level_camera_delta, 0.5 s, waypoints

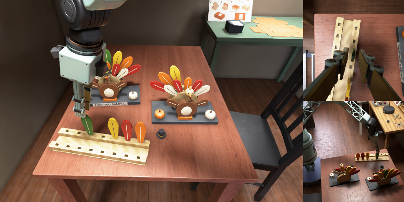R -234 440 467, -25 97 4, 16 0 99, 27. Base. Camera 616, 1 65 76, 100 -2 0

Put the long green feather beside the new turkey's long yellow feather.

R501538501500500500500 B500500500
